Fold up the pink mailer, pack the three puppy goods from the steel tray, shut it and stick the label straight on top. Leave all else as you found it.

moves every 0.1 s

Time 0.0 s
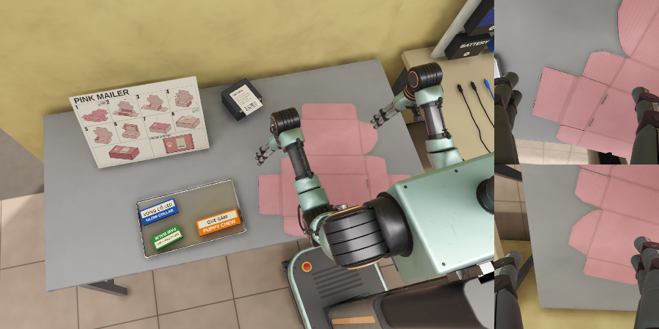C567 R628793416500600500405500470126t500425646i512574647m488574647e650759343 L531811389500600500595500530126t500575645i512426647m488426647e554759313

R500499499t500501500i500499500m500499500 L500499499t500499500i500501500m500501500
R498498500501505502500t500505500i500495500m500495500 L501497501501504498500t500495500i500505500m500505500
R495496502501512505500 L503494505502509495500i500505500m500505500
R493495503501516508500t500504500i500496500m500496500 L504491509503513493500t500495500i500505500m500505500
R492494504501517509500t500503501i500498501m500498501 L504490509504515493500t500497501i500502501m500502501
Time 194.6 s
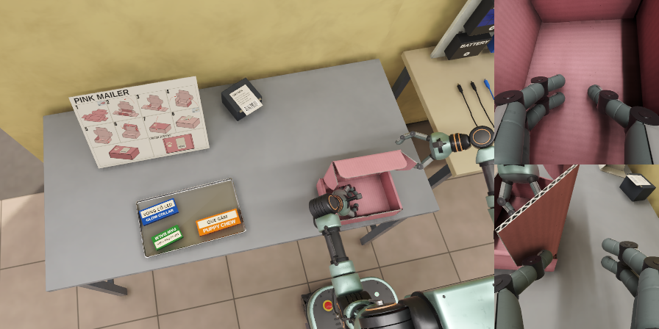C567 R635805387417555502483470594057t500463645i512537647m488537646e697782308 L599839356562572531525520405025t500521645i512479647m488479647e578790261

R477497484488500498500
R478499487486500498500t500502500i500496500m500496500
R482500491488500498500t500504500m500497500 Lt500506502
R487501495491500499500t500509498i500493499m500493499
R491501497493500499500t500517496i500487498m500487498
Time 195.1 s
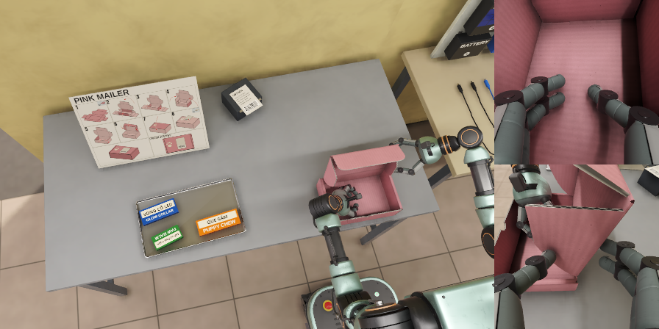C567 R626805381418557491482489598048t500469645i512533647m488533646e689783309 L599839357562572531525520405026t500522646i512479647m488479647e578790261

R492501498493500499500t500516496i500487497m500486498
R492500499493500499500t500511498i500490498m500491499 Lt500506502
R492500498493500499500i500491499m500494500
R491500498494500499500t500503501i500495500m500497500
R491499499495500499500t500500502i500497501m500499501 Lt500506502
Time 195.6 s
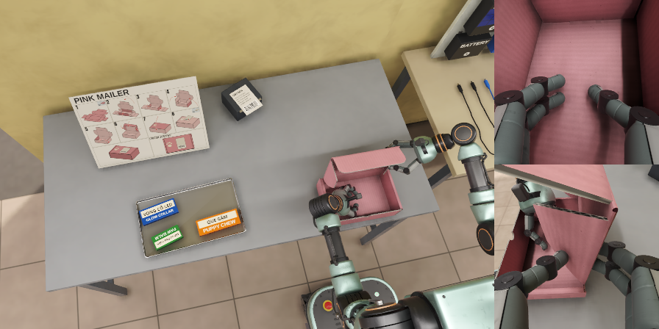C567 R622805380419557484482502598023t500482642i512522645m488521645e685781312 L599839357562572531525520405026t500522646i512479647m488479647e578790261

Rt500498502i500499501
hold
Rt500498501i500500501
Rt500498501i500501500m500501500
Rt500498501
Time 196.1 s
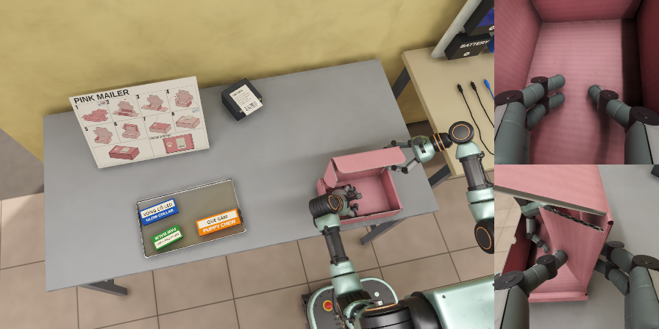C567 R621805380420557483482504598025t500481644i512523646m488522646e684781313 L599839357562572531525520405026t500522645i512479647m488479647e578790261

R496500500498500499500t500499500
R494500500496500499500t500498501m500499500
R493500501496500499500t500498501i500501500m500501500
R493500501496500500500t500502500i500498500m500498500 Lt500507502
R493500502497500500500t500510497i500493498m500493498
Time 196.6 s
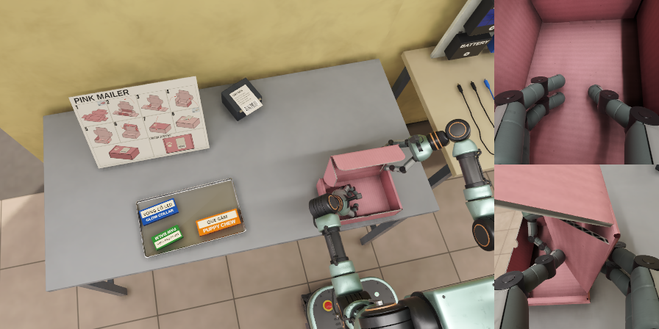C567 R619805380420557479482510598029t500479645i512524646m488524646e682779315 L599839357562572531525520405026t500522645i512479647m488479647e578790261

R493500502497500499500t500517493i500487496m500487496
R494499503498500499500t500523489i500481493m500481493
R495499503498500500500i500483494m500483494
R495500504498500500500t500513494i500486496m500484495 Lt500506502
R495499504498500500500t500506499i500492499m500490498
